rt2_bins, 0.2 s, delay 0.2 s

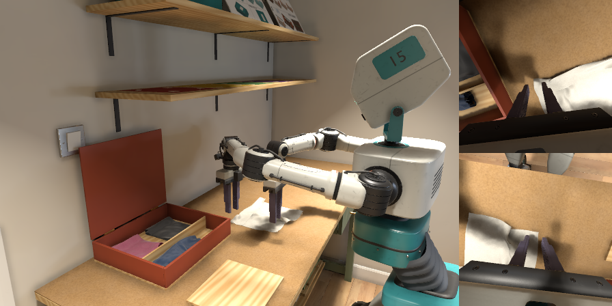R 410 113 61, 0 0 -100, -16 99 0, 33. L 588 148 62, -1 0 -100, -4 -100 0, 34. Base. Camera -179 1092 596, 62 -75 -25, -77 -63 -1

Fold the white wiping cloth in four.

0 128 128 122 128 128 128 189 129 128 122 128 128 128 187 128 128 128
